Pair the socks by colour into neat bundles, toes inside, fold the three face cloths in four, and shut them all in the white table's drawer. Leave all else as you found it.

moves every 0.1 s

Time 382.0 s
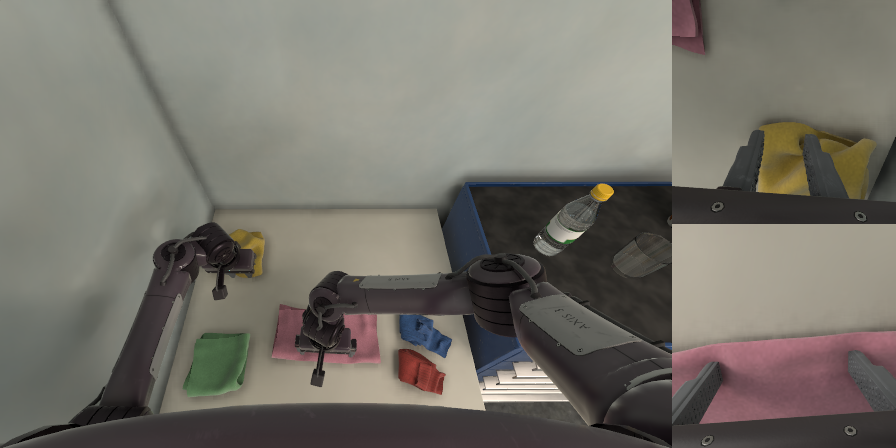C555 R495710298500600501400500504110e559601292 L438691343500598517400500500034e429624248 E500554

R499501479
R499501479500499500500
R500501479
R500501478499499500500
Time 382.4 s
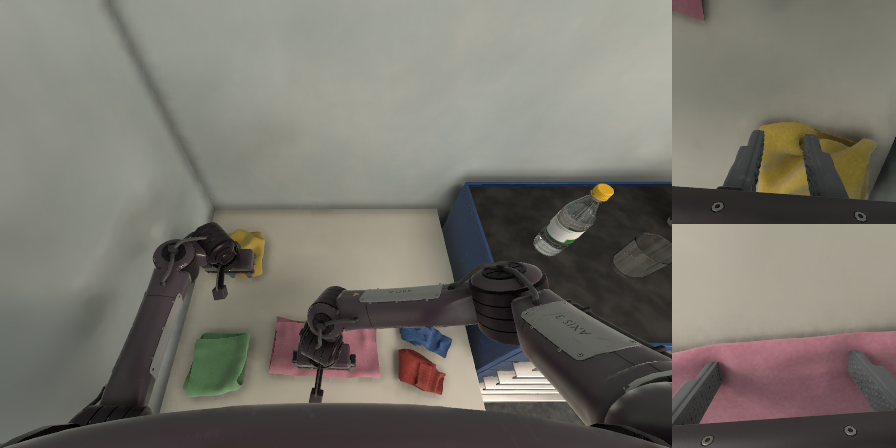C555 R495710290500600501400500503110e561603290 L438691343500598517400500500034e429624249 E500554

R500501478
R499501478500499500500
R500501479
R500501478
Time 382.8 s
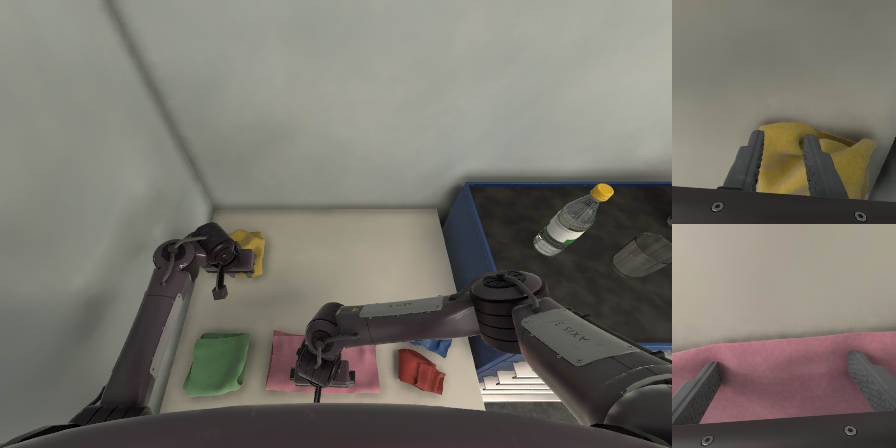C555 R494710281500600501400500502110e561606288 L438691344500598517400500500034e429624249 E500554

R500501478
R500501479
R500502479499499500500
R500502478
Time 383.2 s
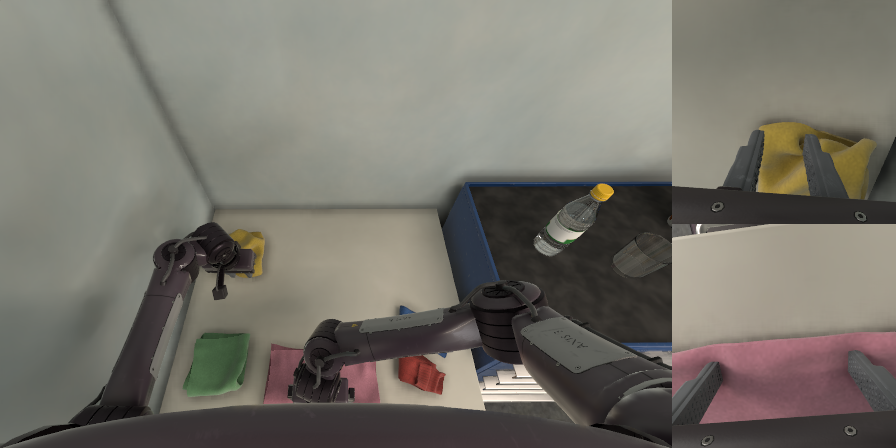C555 R493710273500600500400500502110e562608285 L438691344500598517400500500034e429624249 E500554

R500501478500499500500
R500501478
R500501479
R500501478
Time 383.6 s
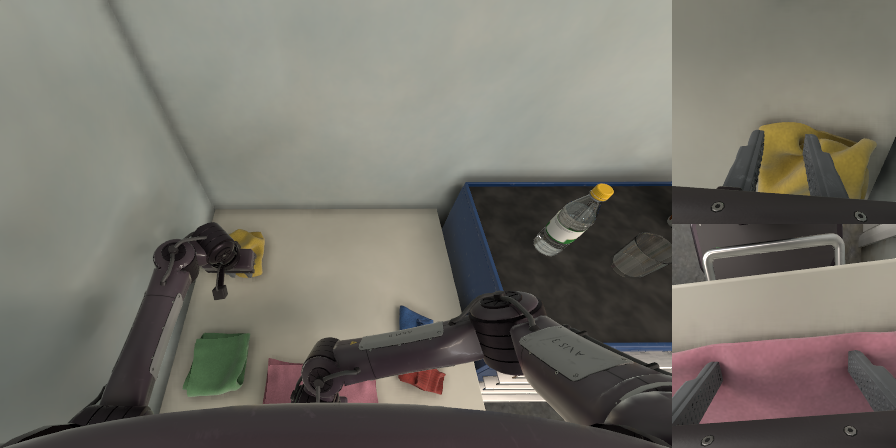C555 R493710264500600501400500501110e562611282 L438691344500598517400500500034e429624249 E500554

R500501478500499500500
R500501480
R500501486
hold
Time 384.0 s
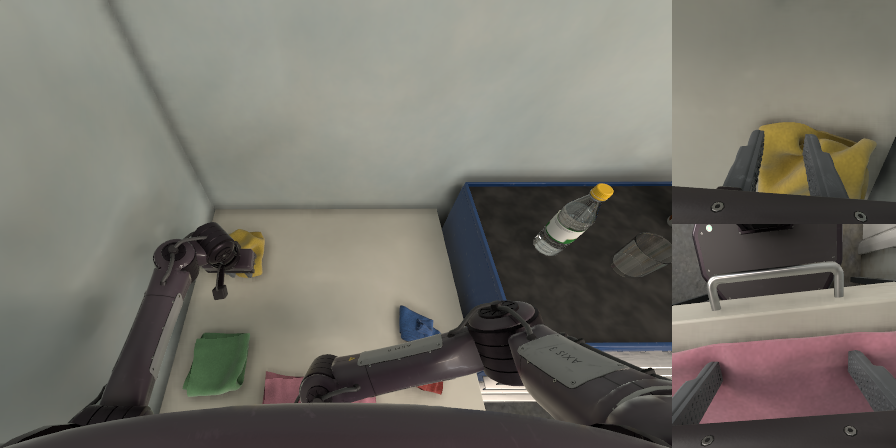C555 R493710258500600501400500500110e561613280 L438691344500598517400500500034e429624249 E500554

hold
hold
R502486502499499500500e508501497 L503503501
R504471506499499500490e516504492 L505508503
R506473513500500500491e517504491 L506507503
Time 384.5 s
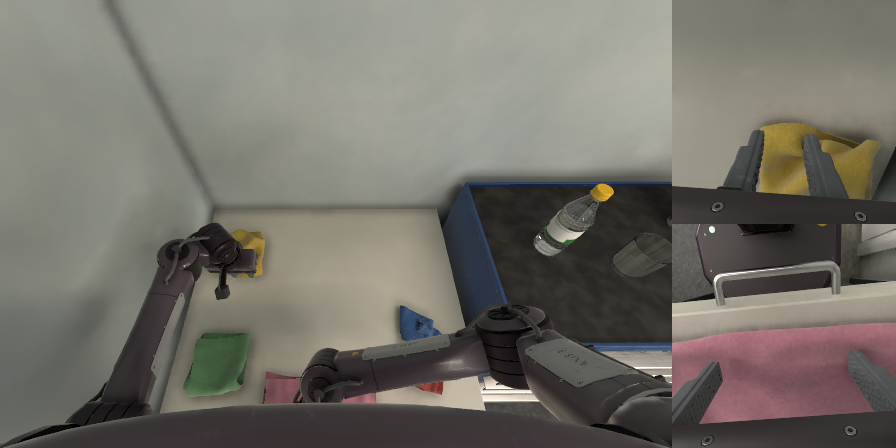C555 R493704259500600500400500499110e565614278 L440693345500599517400500501034e429623250 E500554

R508482519502500500483e515503493 L505505501
R512486524e516502493 L503503501
R515488529502500500482e517498497 L502503500
R517490533503500500500e517492505 L503502500
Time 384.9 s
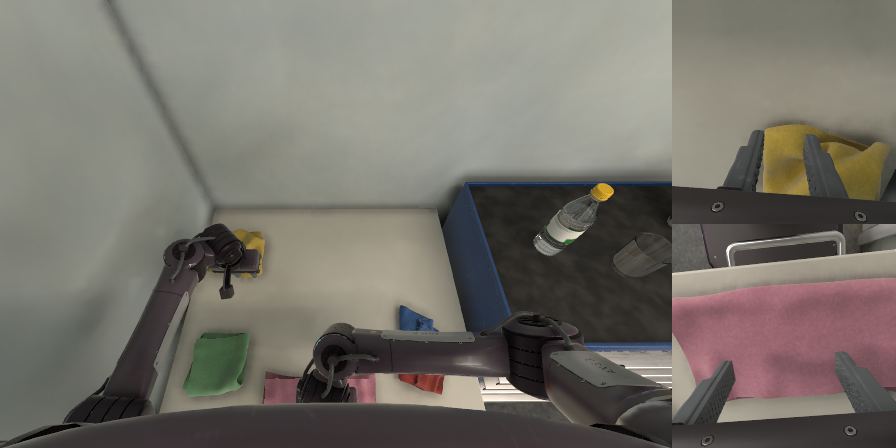C555 R498697270500600502400500500084e572614275 L441695345500599517400500501034e428623251 E500554

R519491537503500500491e516488511 L503502500
R520493539503500500500e516487512 L502502500
R519493539502500500492e515486511 L502502500
R518494539502500500500e513486511 L503501500
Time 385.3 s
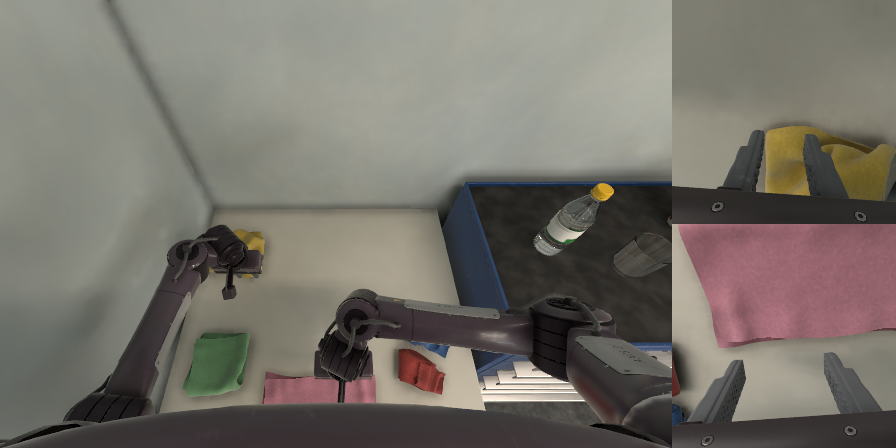C555 R505693287500600506400500499066e580608280 L441696346500598517400500500034e428623252 E500554

R517495537503500500493 L503502499
R515496536503499500500 L503503499
R514496535503498500494 L503503500
R513496535504498500500 L503503501
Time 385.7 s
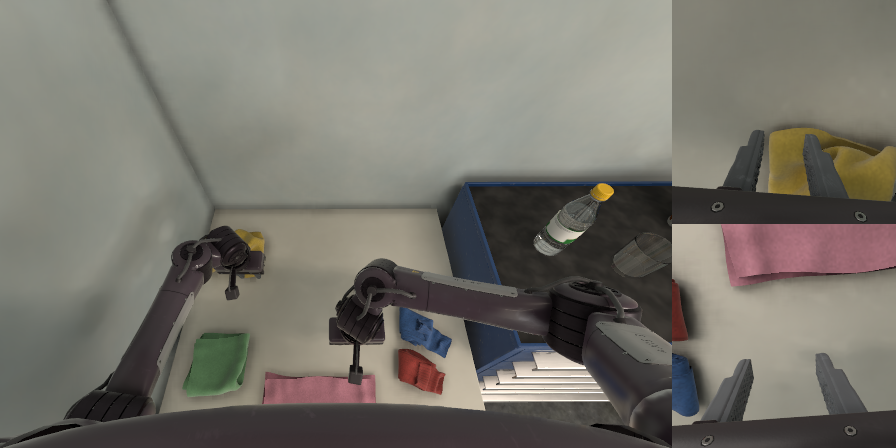C555 R512692303500600510400500498053e584603283 L443697346500598517400500500034e428623252 E500554

R512497535504498500493 L503503501
R512497535503498500500e504488510 L504503501
R512497535503498500494 L504504502
R512497535503498500500 L504504502
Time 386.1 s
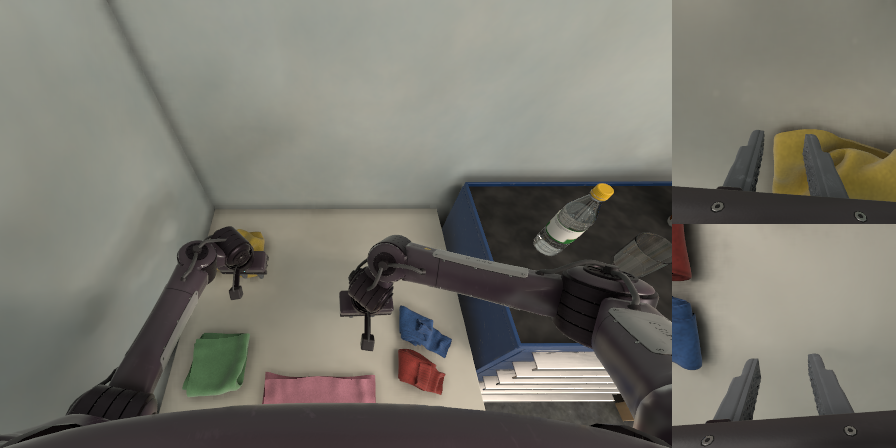C555 R517691319500599515400500495040e586599287 L444699347500598517400500500034e428622254 E500554

R511497536504498501493 L504504501
R511498536504497500500 L504504501
R510498533503498500500 L504503501
R505499520502499500500
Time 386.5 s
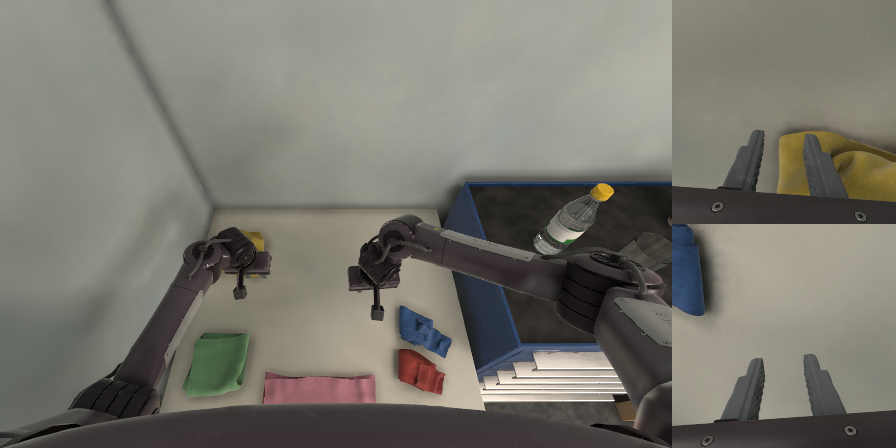C555 R522690335499598519400500491033e586596289 L446701348500599517400500500034e428622255 E500554

hold
R500499499 L500499499
hold
hold
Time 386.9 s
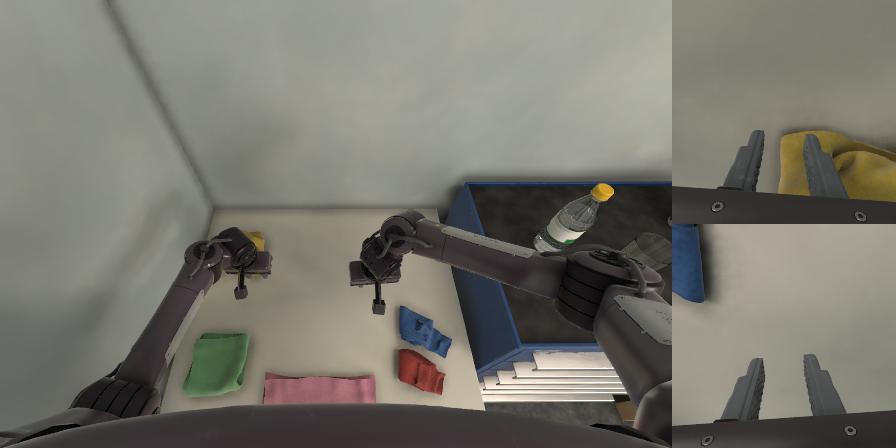C555 R522690337499598520400501491033e586595290 L446701348500598517400500500034e428622255 E500554

hold
L490500504
L480500509499500500500
L479501510
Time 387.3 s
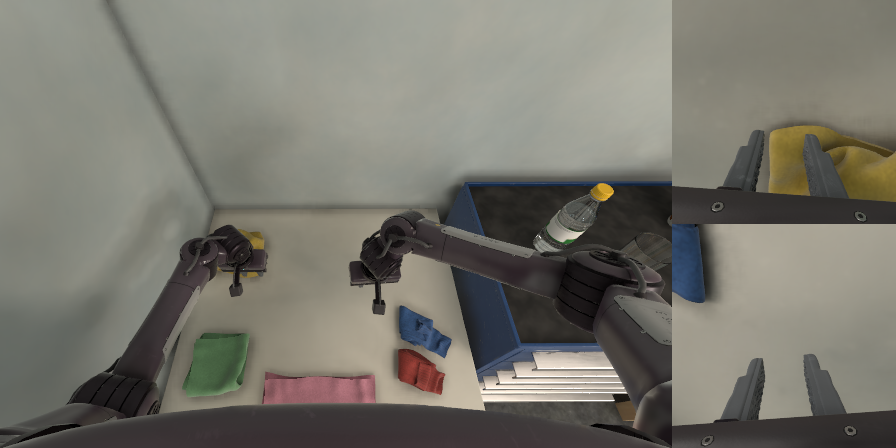C555 R522690337499598520400500491033e586595290 L441702350500599517400500500034e427621258 E500554

L483502508499500500503
L488503504
L493504502
L497510500
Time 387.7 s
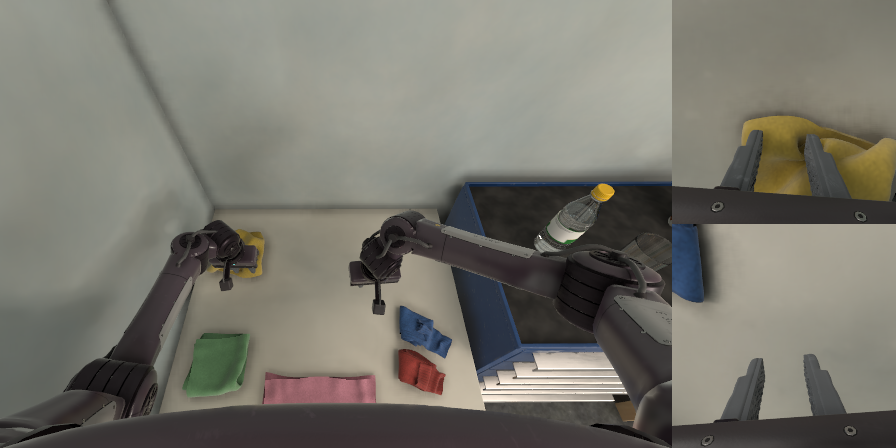C555 R522690337499598520400501491033e586595289 L436704353500599515400500501037e427619261 E500554

L500513499
L501509499
L501503499
hold
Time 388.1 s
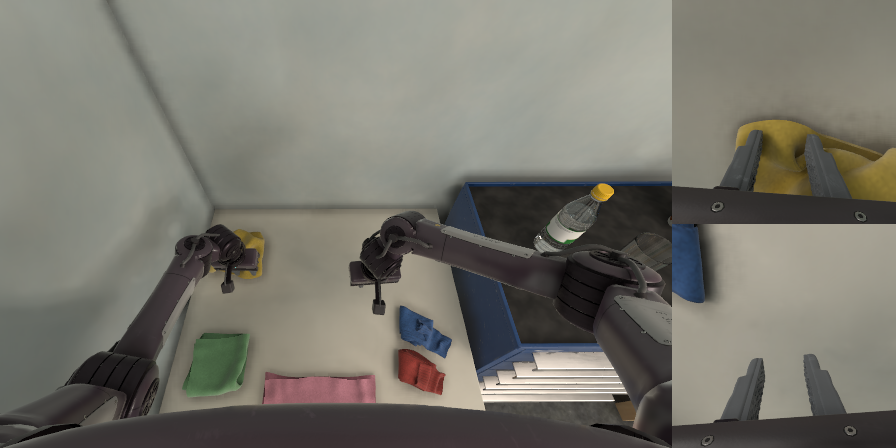C555 R522690337499598520400501491033e586595289 L436708353500599516400500500037e427619263 E500554

L500499498500500500497
hold
hold
L501503499
L501506499
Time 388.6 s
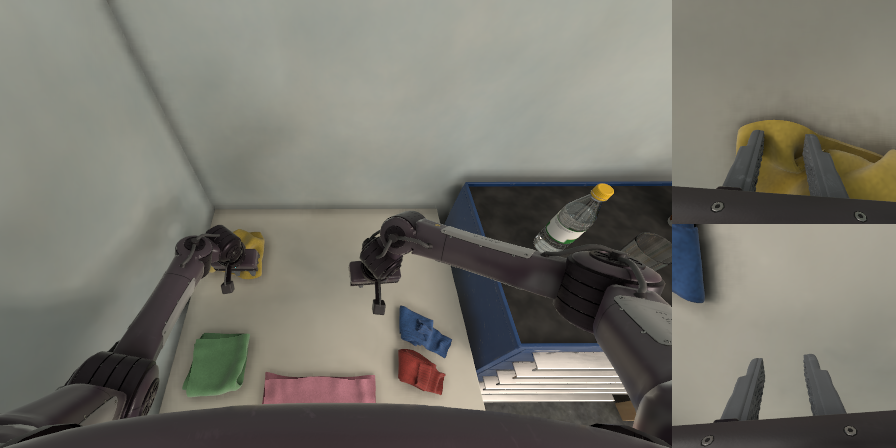C555 R522690337499598520400501491033e586595290 L435709353500599515400500500034e427619263 E500554

hold
L500500499
hold
hold
L500499499500500500503
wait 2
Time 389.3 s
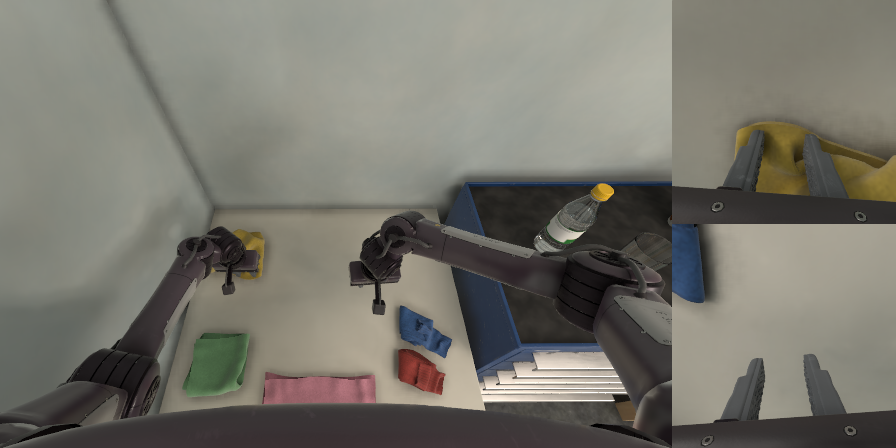C555 R522690337499598520400501491033e586595290 L435710353500599515400500500034e427618264 E500554

hold
hold
L501499498500500500497
hold
hold
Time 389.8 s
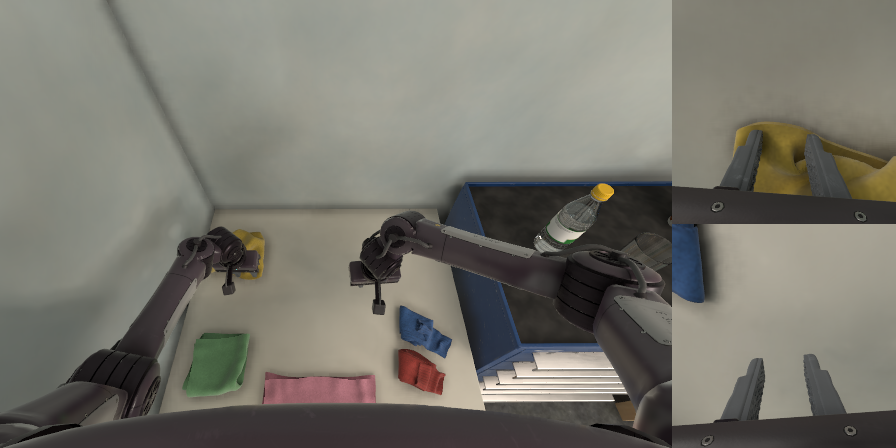C555 R522690337499598520400501491033e586595290 L436710353500599515400500500037e427618264 E500554

L501498499500500500509
hold
hold
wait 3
L500500499
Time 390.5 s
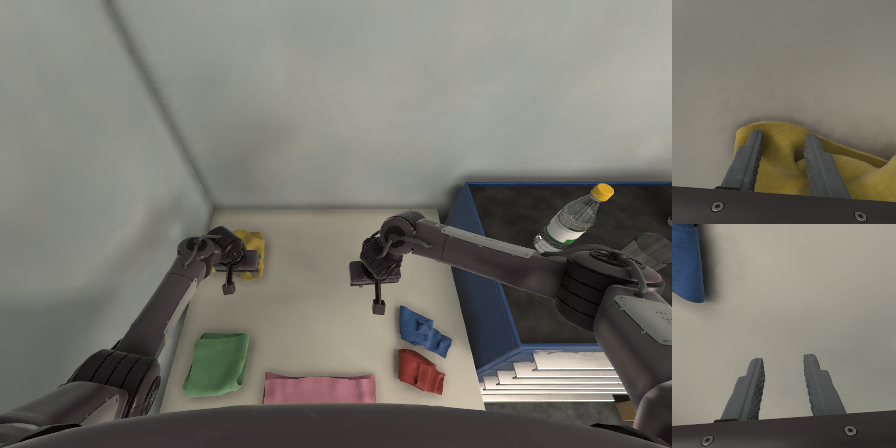C555 R522690337499598520400501491033e586595290 L436710353500599515400500500036e427619264 E500554

hold
L500500499
L500501499
hold
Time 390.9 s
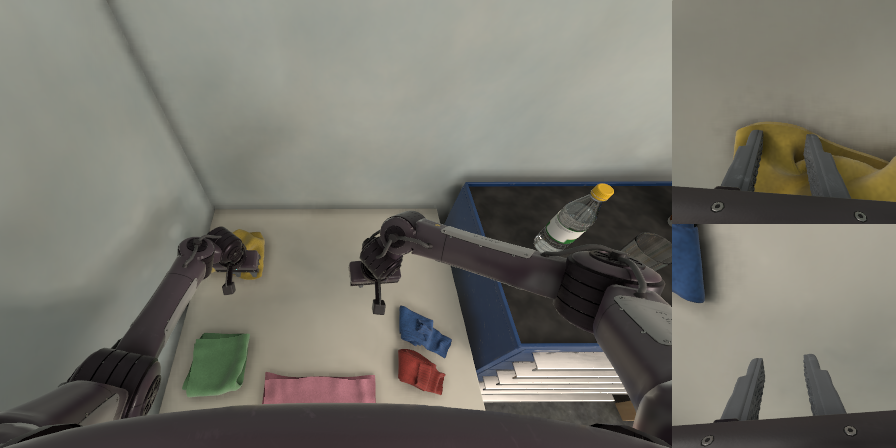C555 R522690337499598520400501491033e586595290 L436710353500599515400500500036e427618264 E500554

hold
L501501499500500501492
hold
L500501499500500500500
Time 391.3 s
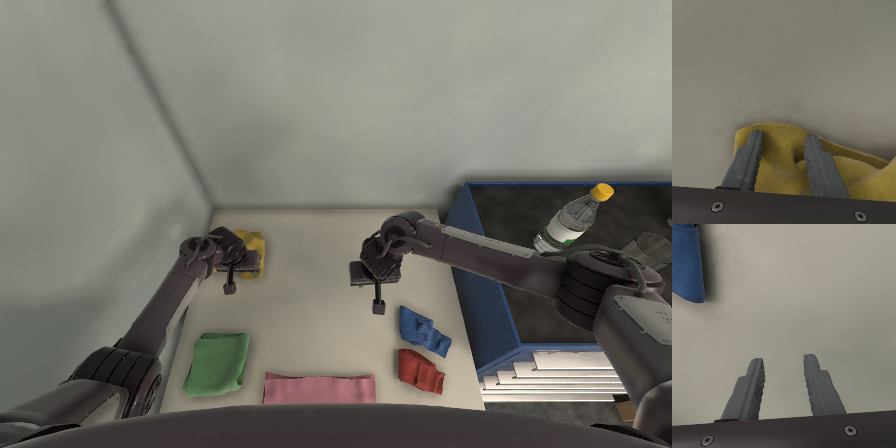C555 R522690337499598520400501491033e586595290 L436710354499599515400499500036e427618265 E500554

hold
hold
hold
L500502498500500500494
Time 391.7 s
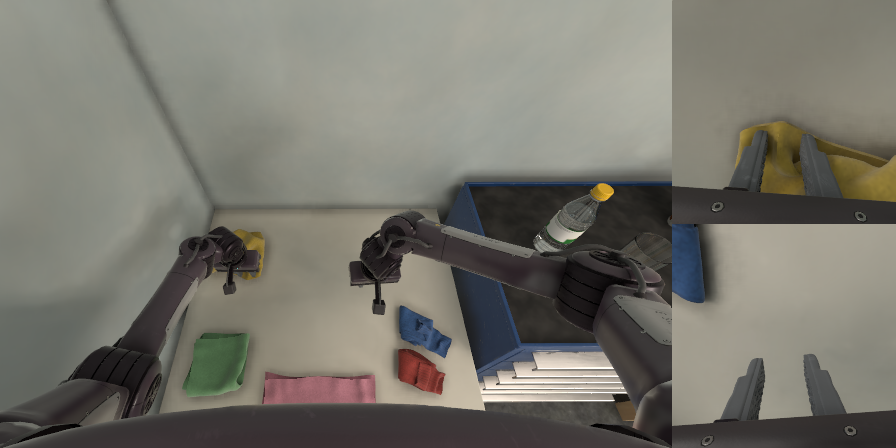C555 R522690337499598520400500491033e586595290 L436710354500599515400500500023e427618265 E500554

hold
hold
hold
L500502498500500500494
hold
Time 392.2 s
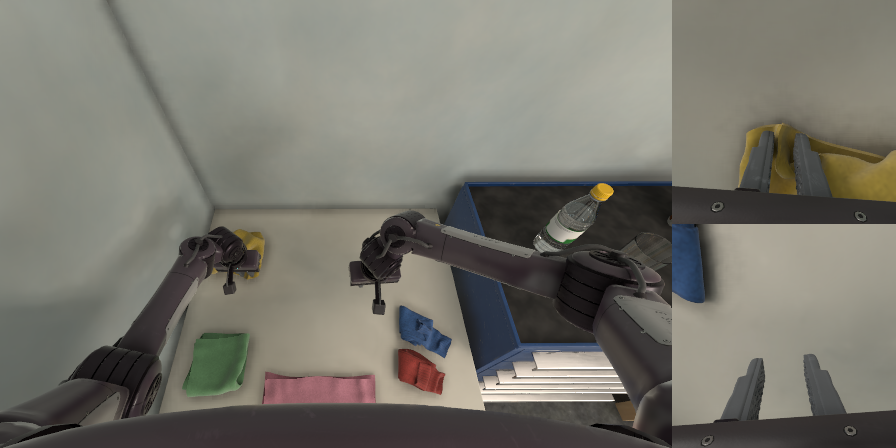C555 R522690337499598520400500491033e586595290 L436710354500599516400500500017e427618265 E500554

hold
hold
L500502498500500500493
hold
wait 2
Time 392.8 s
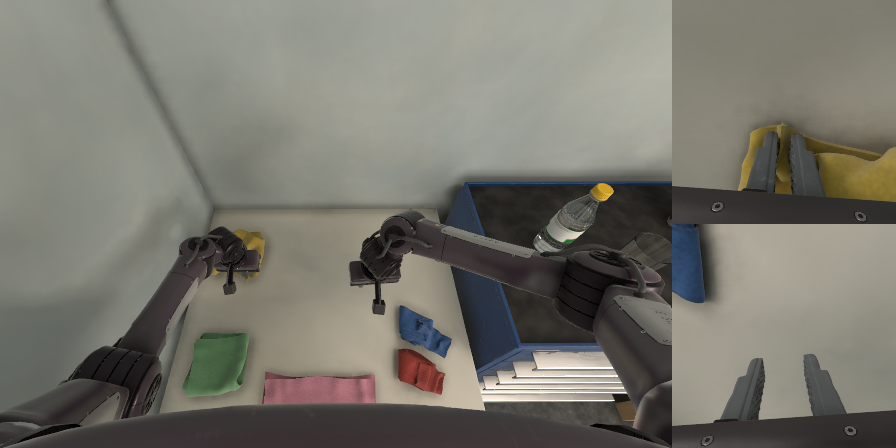C555 R522690337499598520400500491033e586595290 L436710354500599516400500500010e427618265 E500554

L500503498500500500497
L500502498
hold
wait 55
L500501497
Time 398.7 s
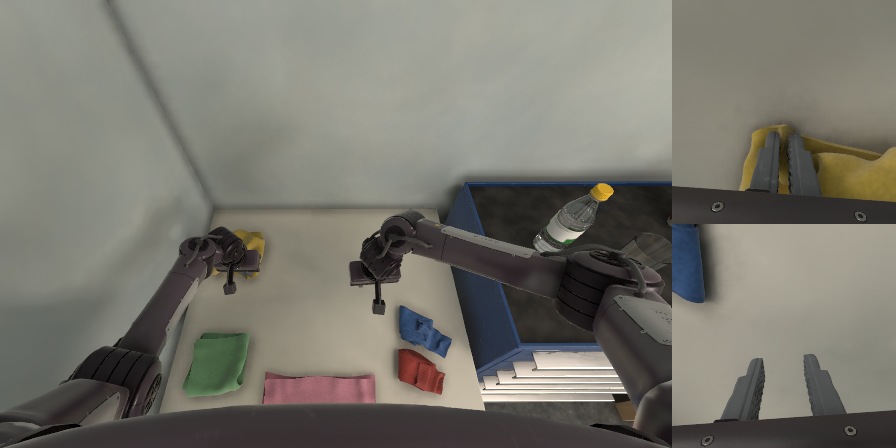C555 R522690337499598520400500491033e586595290 L436710354500599516400500500007e427618265 E500554

L501498496
L503493496
L505487497501500500500
L508478498503500500500
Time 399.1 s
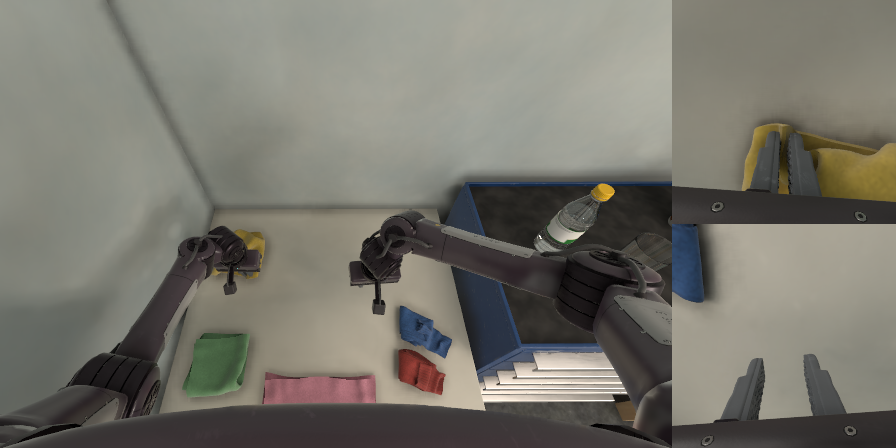C555 R522690337499598520400501491033e586595289 L437707353500599516400500500007e427619262 E500554

L511471498504500500500
L513467498504500500500
L514467498504500500500
L514468499504500500500
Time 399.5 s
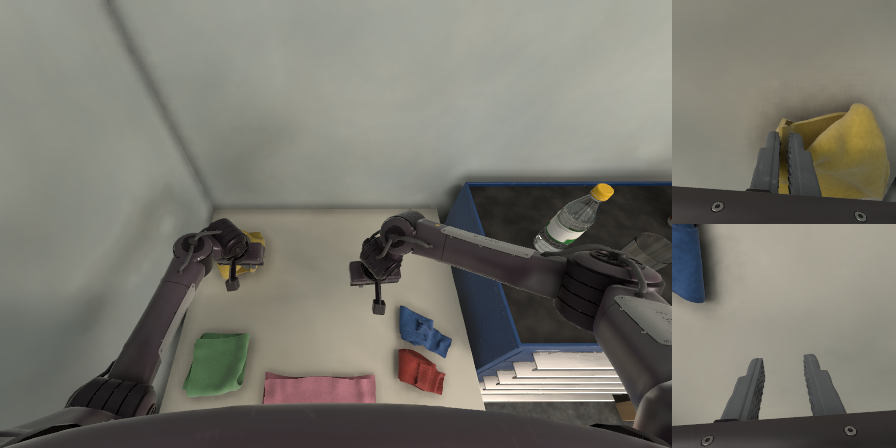C555 R522690337499598520400501491033e586595290 L442694353500597522400500500007e427622255 E500554

L515470499504500500500
L516470498504500500500
L516468497504500500500
L517468497504500500500
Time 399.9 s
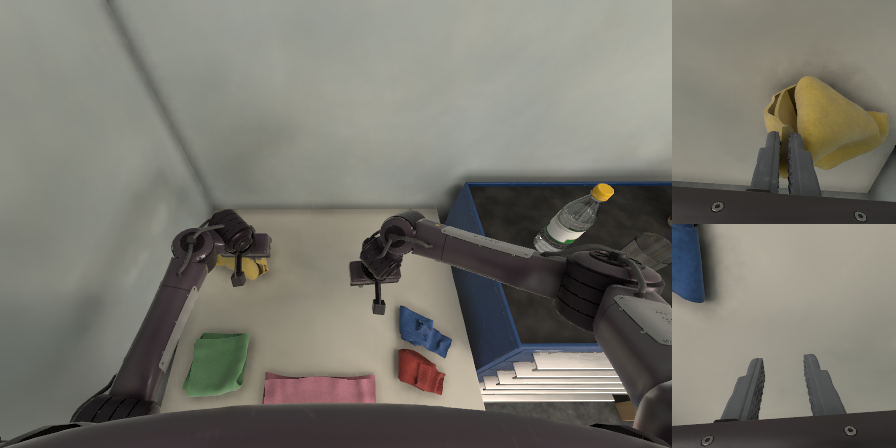C555 R522690337499598520400501491033e586595290 L449680352500596528400500500007e430623250 E500554

L517468498504500500500
L517469498504500500500
L516468498504500500500
L515468498504500500500
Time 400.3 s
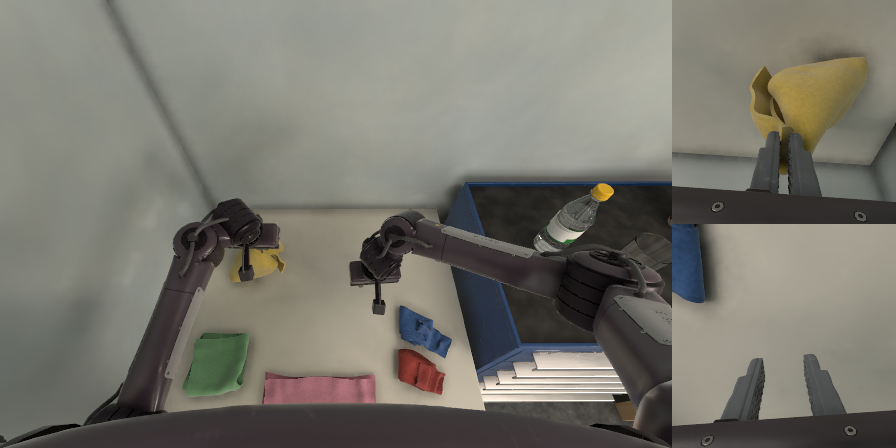C555 R522690337499598520400501491033e586595290 L456666352500594534400500500007e434625248 E500554

L515468499504500500500
L514468499504500500500
L514468499504500500500
L514468499504500500500
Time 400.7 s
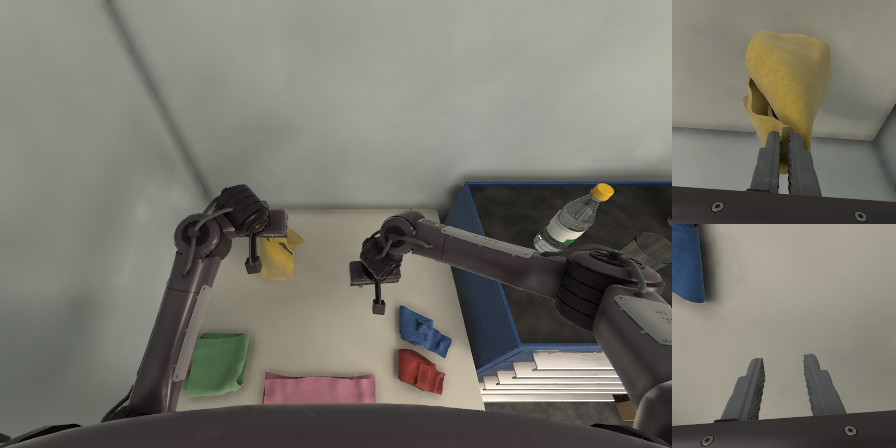C555 R522690337499598520400500491033e586595290 L463652352500592540400500500007e438625248 E500554

L514467499504500500500
L514468499503500500500
L514468499503500500500
L513467500504500500500
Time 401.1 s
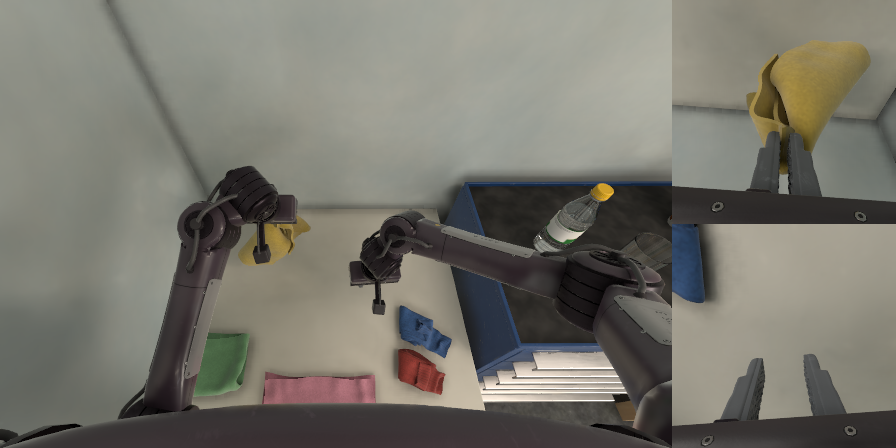C555 R522690337499598520400500491033e586595290 L469638352500589545400500500007e443625251 E500554

L512469500504500500500
L507481499
hold
hold
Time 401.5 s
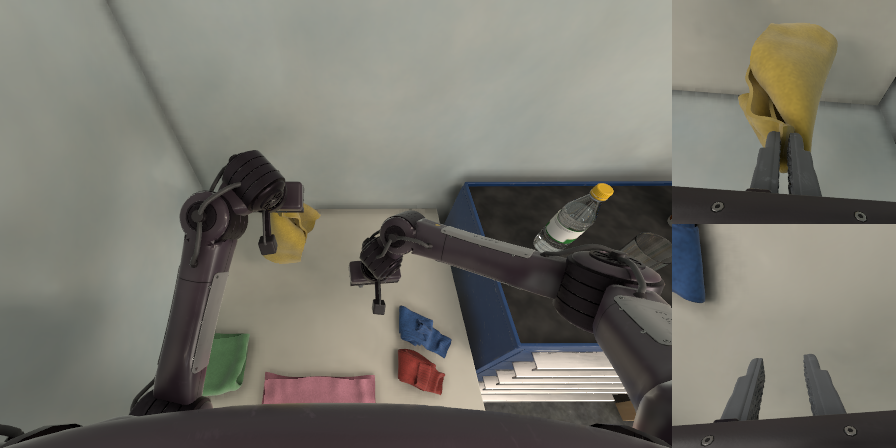C555 R522690337499598520400500491033e586595290 L472630352500588548400500500007e446624253 E500554

L499499499
hold
hold
hold
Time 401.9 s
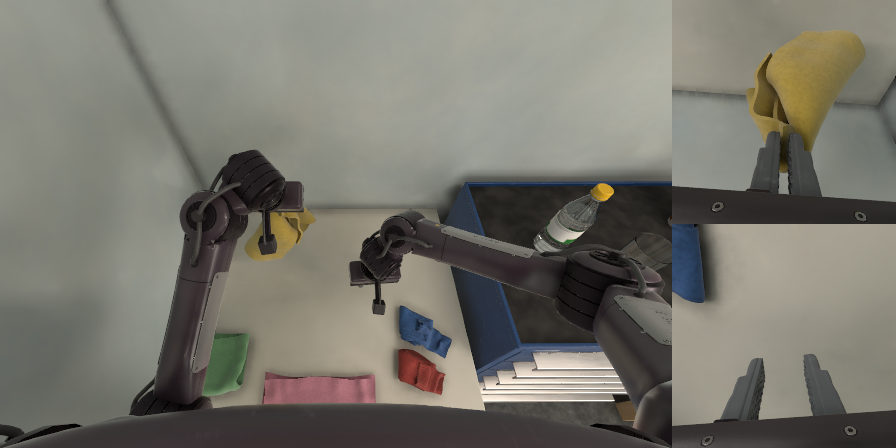C555 R522690337499598520400500491033e586595290 L472630352500588548400500500007e446624253 E500554

hold
hold
L499500499
hold
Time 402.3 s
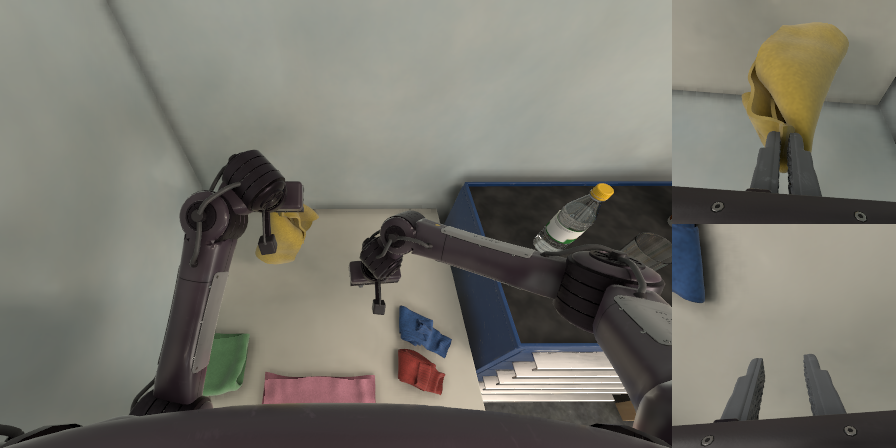C555 R522690337499598520400500491033e586595290 L472630352500588548400500500007e446624253 E500554

hold
hold
hold
hold
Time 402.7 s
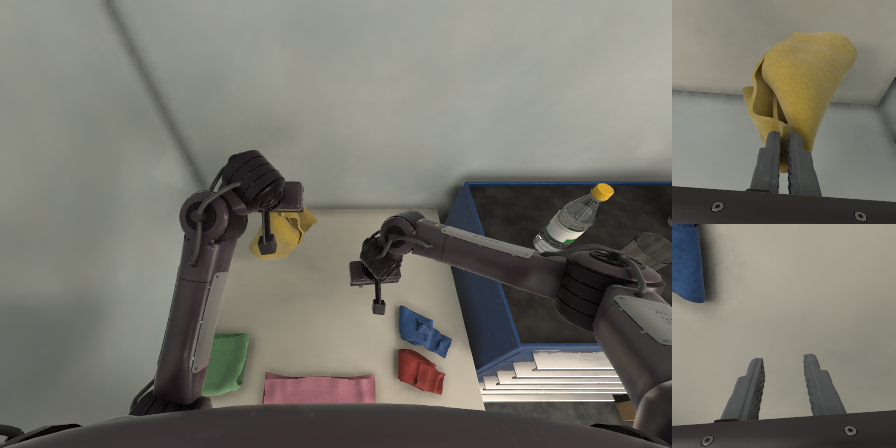C555 R522690337499598520400500491033e586595290 L472630352500588548400500500007e446624253 E500554

hold
hold
hold
hold
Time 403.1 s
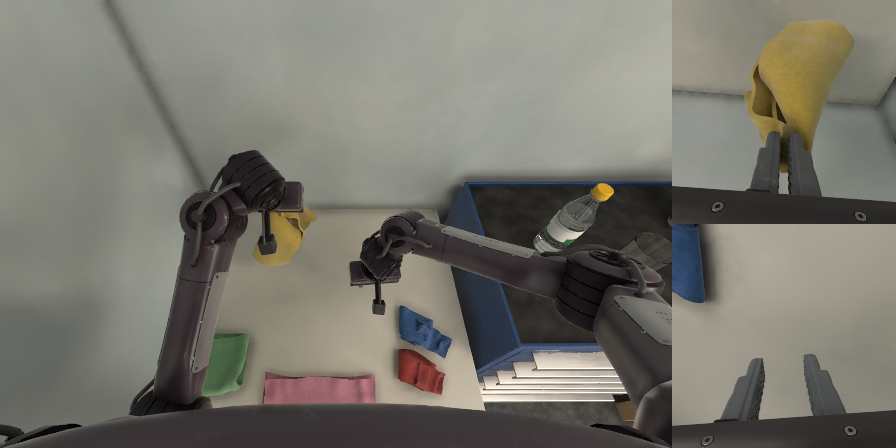C555 R522690337499598520400500491033e586595290 L472630352500588548400500500007e446624253 E500554

hold
hold
hold
hold
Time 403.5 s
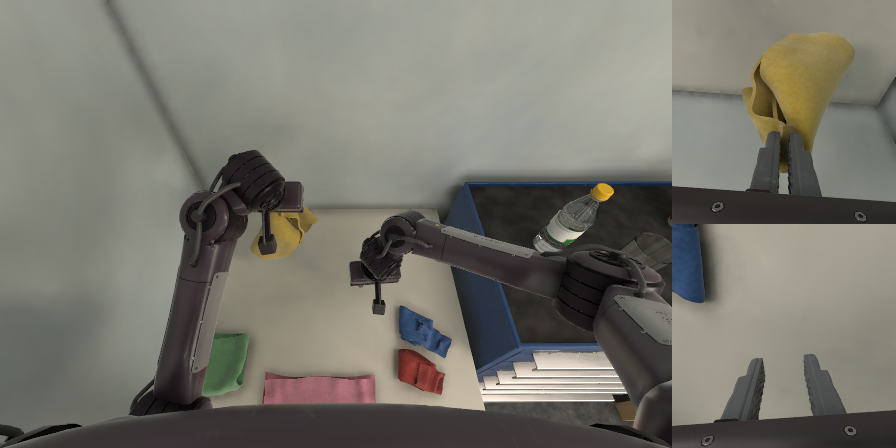C555 R522690337499598520400500491033e586595290 L472630352500588548400500500007e446624253 E500554

hold
hold
hold
hold
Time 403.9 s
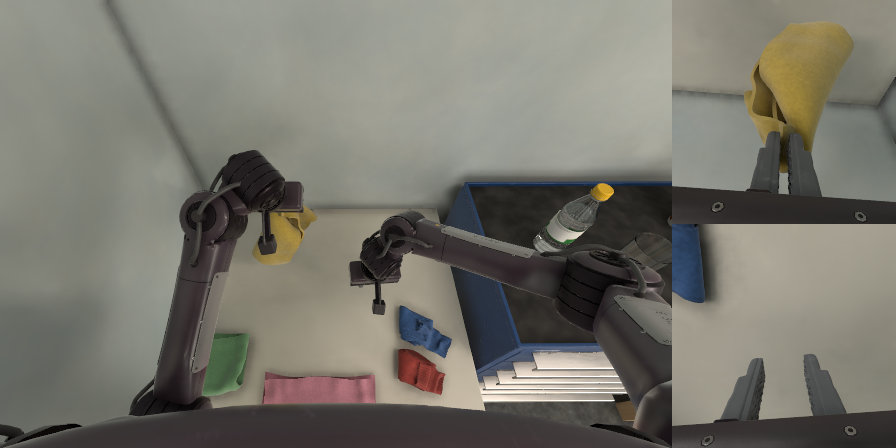C555 R522690337499598520400500491033e586595290 L472630352500588548400500500007e446624253 E500554

hold
hold
hold
hold
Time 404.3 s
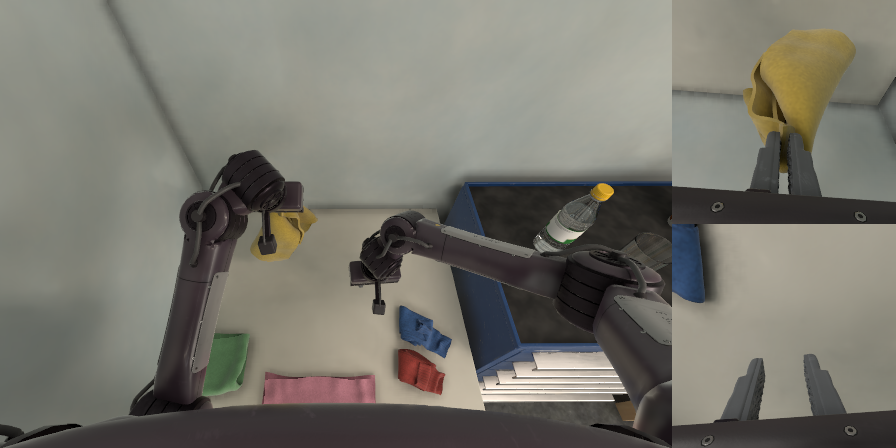C555 R522690337499598520400500491033e586595290 L472630352500588548400500500007e446624253 E500554

hold
hold
hold
hold
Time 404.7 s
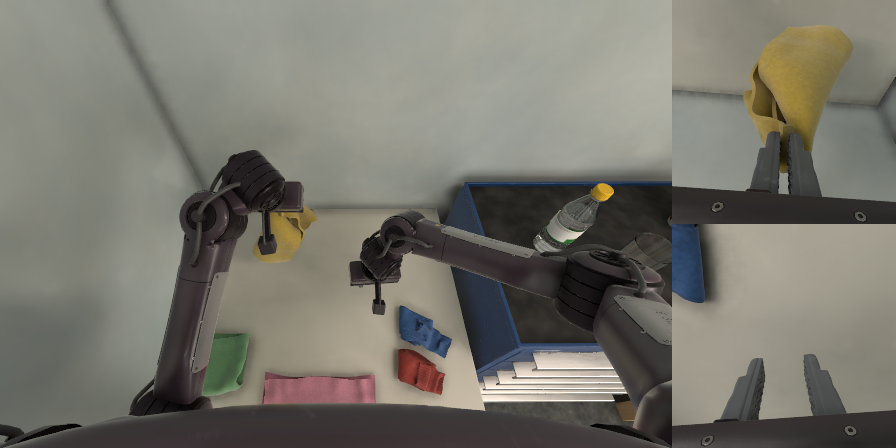C555 R522690337499598520400500491033e586595290 L472630352500588548400500500007e446624253 E500554

hold
hold
hold
hold
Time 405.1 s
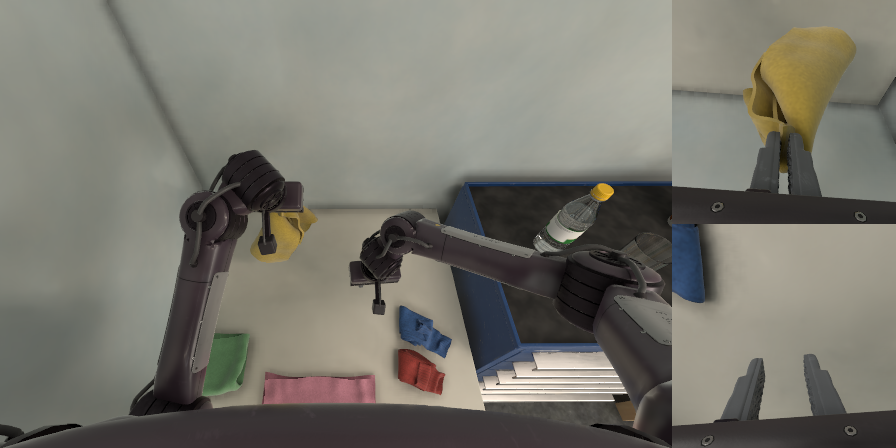C555 R522690337499598520400500491033e586595290 L472630352500588548400500500007e446624253 E500554

hold
R501494502503494503500e510492500
R502488505506487505500
R503486505507485505500
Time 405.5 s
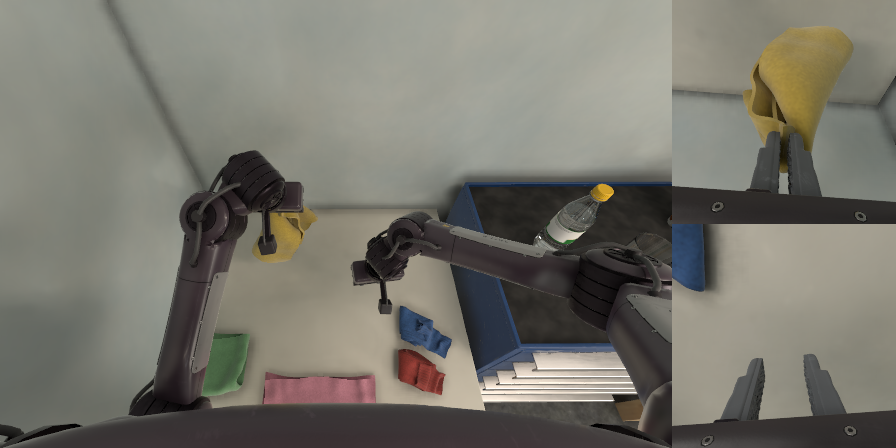C555 R523688338493597524402497481033e591593289 L472630352500588548400500500007e446624253 E500554

R503486505507485506503
R502486506507485506500
R502486506507485505500
R501486506507486505500
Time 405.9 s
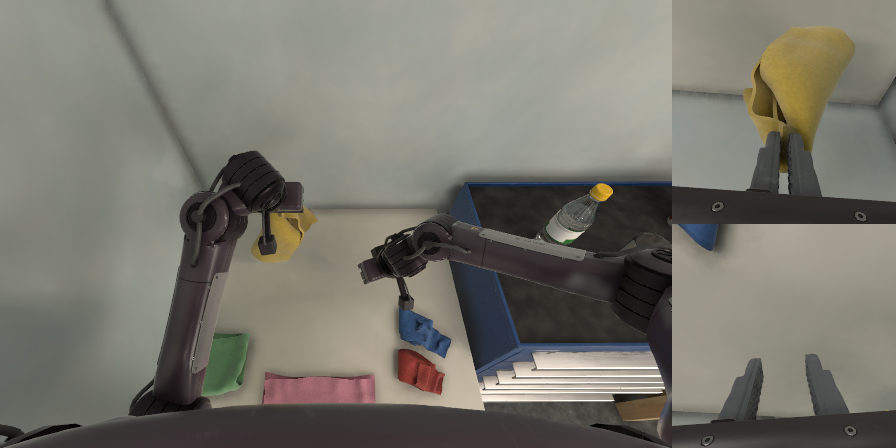C555 R523682341479593530409493459036e600588286 L472630352500588548400500500007e446624253 E500554

R501486506507486506500
R501486505507485506500
R502486504507485506500
R502485504507486506500
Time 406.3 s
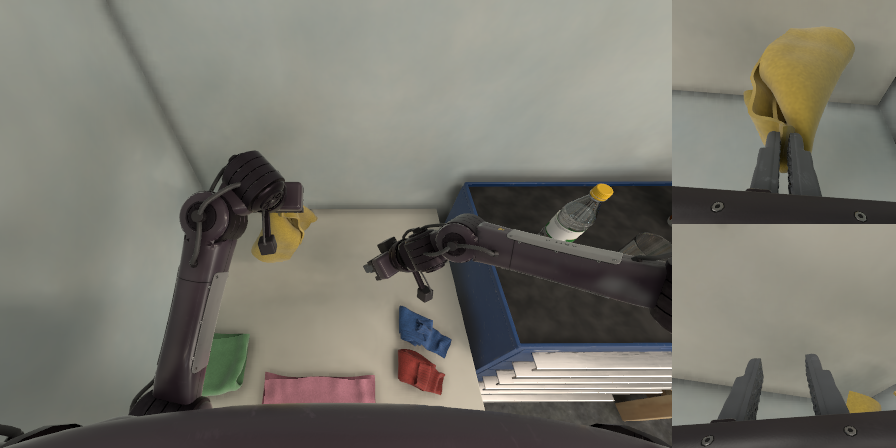C555 R524676344463587533421490439036e607584282 L472630352500588548400500500007e446624253 E500554

R502485505507486505500
R501486505506485505500e508490498
R501486504506485506503e507490499
R501486504507486506500
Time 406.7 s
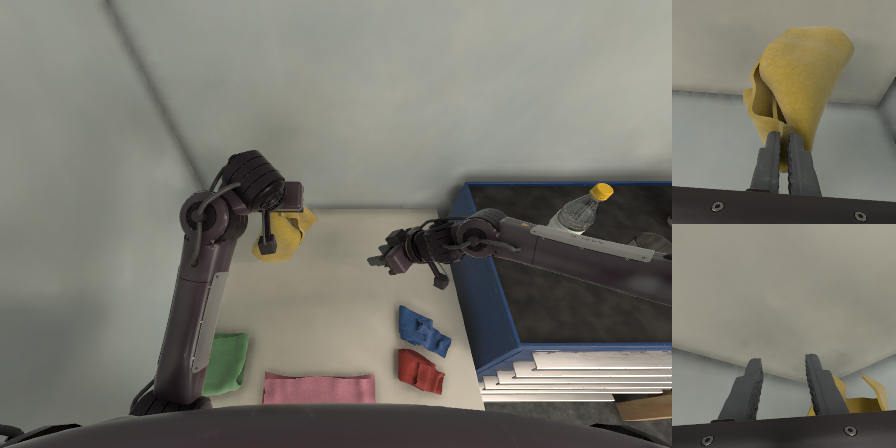C555 R525669347449580532438491422036e611579280 L472630352500588548400500500007e446624253 E500554

R502486504507486505500
R502485504507485505500 L499499498
R502485504507485505500
R502486503507486506500
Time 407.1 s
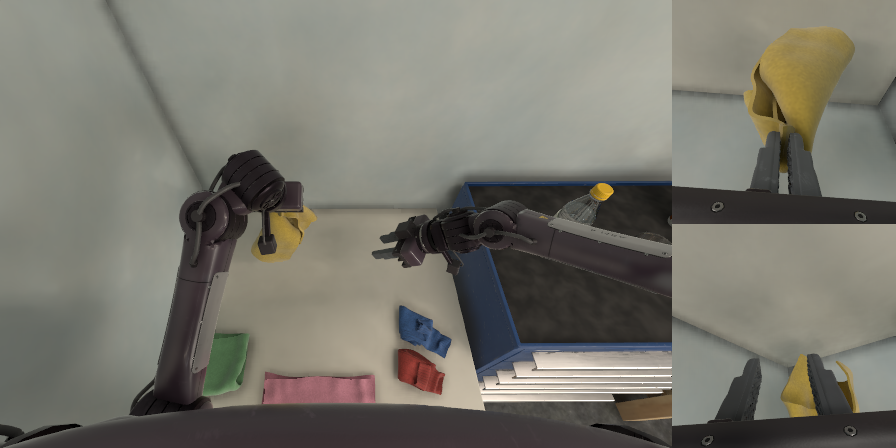C555 R526663349436572527458496409039e613576279 L472630352500588548400500500007e446624253 E500554

R502487502506487505500
R501491501504492503500
R499496500
hold
